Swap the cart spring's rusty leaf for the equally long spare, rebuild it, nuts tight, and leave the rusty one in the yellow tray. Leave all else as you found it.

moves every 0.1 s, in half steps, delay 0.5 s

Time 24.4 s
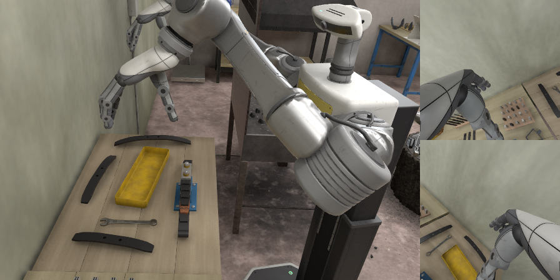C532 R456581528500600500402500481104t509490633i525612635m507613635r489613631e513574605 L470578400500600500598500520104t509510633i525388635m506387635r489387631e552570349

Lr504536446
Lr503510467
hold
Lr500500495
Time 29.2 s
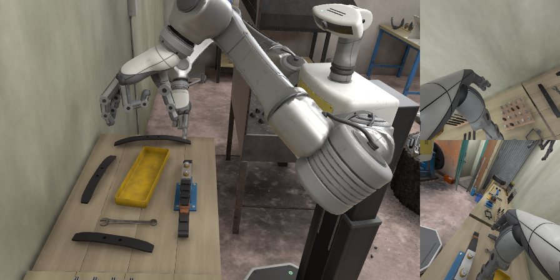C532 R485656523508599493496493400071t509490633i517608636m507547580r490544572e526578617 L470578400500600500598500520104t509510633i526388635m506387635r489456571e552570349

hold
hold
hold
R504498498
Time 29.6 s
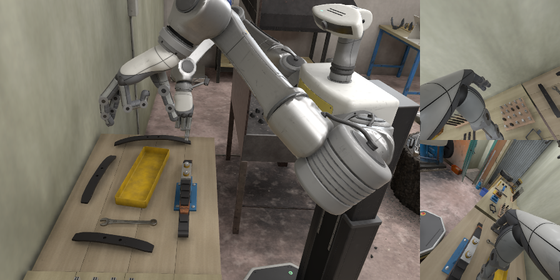C532 R486661530500600500501500400071t509490633i517608636m507547580r490544572e529578619 L470578400501600500598500520104t509510633i526388635m506387635r489456571e552570349

R504496498
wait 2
R503500500t500502500i499503499 Lt500498501i500501500
R503508500t501506501i499499500 Lt501494501i500504501m500504500
R503520500t501509501i499496500 Lt501491501i500508501m500507500
R503538500t502510501i500492500 Lt502490500i500510500m500510500
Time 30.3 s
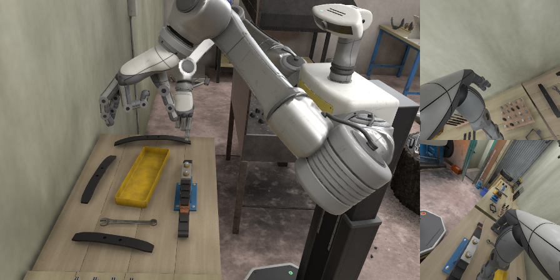C532 R486660530500600500501500400071t509490633i517608636m507547580r490544572e529578619 L470578400500600500598500520104t509510633i526388635m506387635r489456571e552570349

R503556500t502510500i500495499 Lt501493500i500511500m500511500
R503564500t502510498i500497498 Li500509499m500511500
R503566500t502509496i500496499 Lt500498499i500509500m500511500
R503558500t502509493i500493497 Lt501494500i500510500m500511500
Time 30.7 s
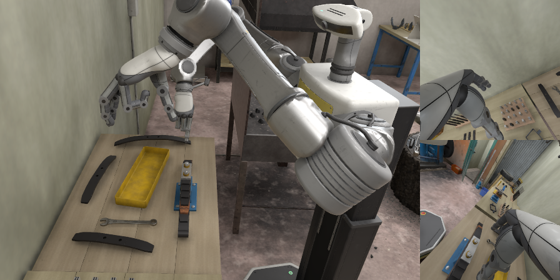C532 R486662530500600500501500400067t509494634i516606636m507547580r490544572e529578619 L470578400500600500598500520102t509507634i526390635m506389635r489456571e552570349

R504546498t502509490i500490493 Lt501491500i500511500m500511500
R504532498t502510492i500490490 Lt502490500i500505500m500505500
R503520500t502510495i500490491 Lt502491500i500505500m500505500
R501510498t502509498i501491494 Lt500498500
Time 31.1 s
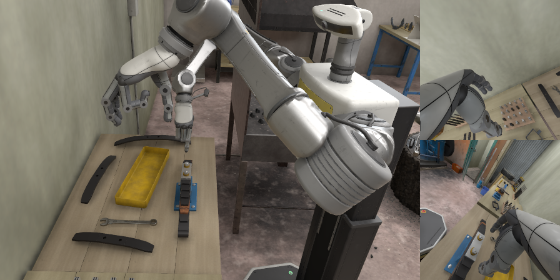C532 R486674530501600500501500400050t511507633i516598636m507547580r490544572e525582618 L470578400500600500598500520079t511498634i526404635m506403635r489456571e552570349

Ri501490498 Lt501485498i499511499m500510498r500500498
Ri501494500 Lt500499500i500501500m500501500r499500500
Ri500495500 Lt500497500r500500501
Rt500502500i500496500 Lr500500501
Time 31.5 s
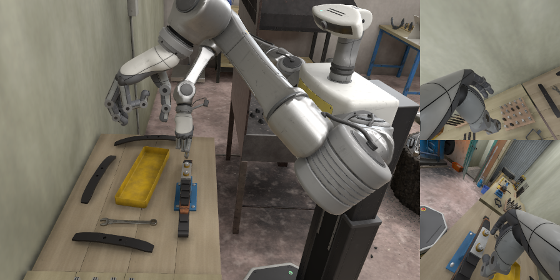C532 R486684530501600500501500400031t514519623i516585627m507547580r490544572e522588616 L470578400500600500598500520059t512489634i526414635m506414635r489456571e552570349

Rt499498500 Li500498500
Rt500503499i502491497m500500499r500500498
Rt500501500i500499500m500501500r500500499
Ri500499500m500500501
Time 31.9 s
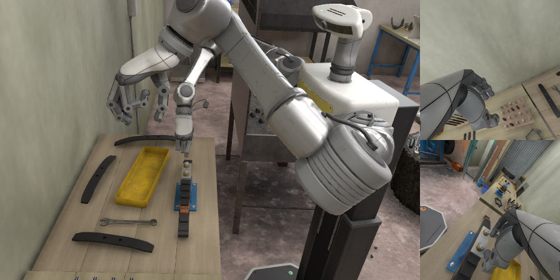C532 R486685530500600500501500400019t516526622i517575624m507547580r490544572e521589616 L470578400500600500598500520045t514480634i525420635m506419635r489456570e552570349

Rt500508499i500495499m500500498r500500499
Rt500502500i499502500m500500501r500500501 L504498498
Ri500503500 L507498498
Ri499505501m500500502
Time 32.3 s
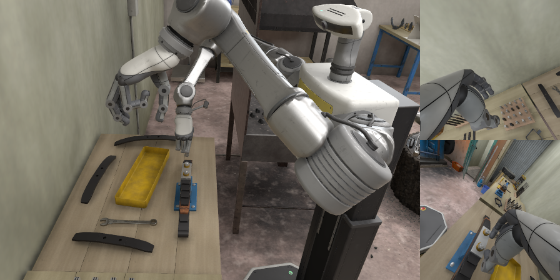C532 R486685530500600500501500400015t516527622i518569623m507547580r490544571e521589616 L470578400500600500598500520049t513482634i525417635m506417635r489456571e552570349

hold
hold
R503504497
R500512494
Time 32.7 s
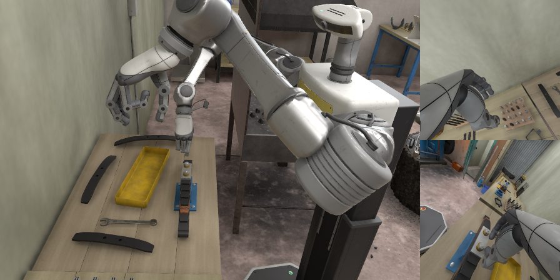C532 R486685530500600500501500400010t517531621i518569623m507547579r490544571e521589616 L470578400500600500598500520049t513482634i525417635m506417635r489456571e552570349

R499520492
R501526490
R502528491
R502526494
R503524497
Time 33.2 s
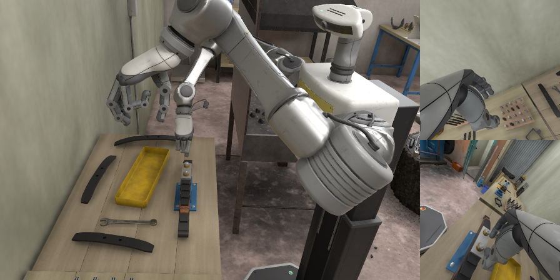C532 R486685530500600500501500400014t516530622i518572623m507547581r490544571e521589616 L471578400500600500598500520049t513482634i525417635m506417635r489456571e552570349

R501522498
R501516498
R504510498
R503504500
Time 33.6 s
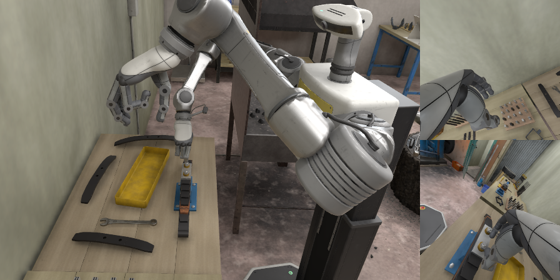C532 R486691528501600500501500400014t516530622i518572623m507547581r490544571e518592614 L471578400500600500598500520049t513482634i525417635m506417635r489456571e552570349

R503500500
hold
Rt500501500i500498500
Rt501504500i501495500
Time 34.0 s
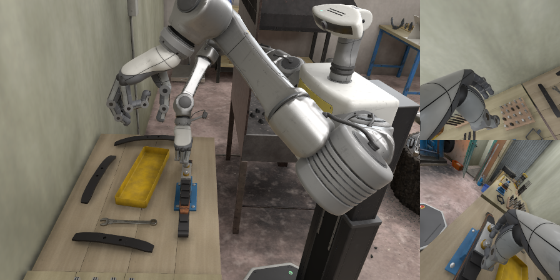C532 R486695528500600500501500400014t516530622i518572623m507547581r490544571e516596613 L471578400500600500598500520049t513482634i525417635m506417635r489456571e552570349

hold
Rt501504500i501495500
Rt500504500i500495500
Rt501504500i500495500
Rt501504501i499500500
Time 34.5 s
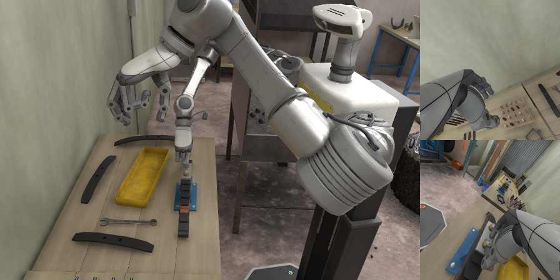C532 R486696528500600500501500400013t516530622i518571624m507547581r490544571e516596613 L471578400500600500598500520049t513482634i525417635m506417635r489456571e552570349

Rt500501500
Rt500503499i501495498m500500499r500500499 L503498500
Rt501507497i502489496m500500496r500500497
Rt501510496i503486494
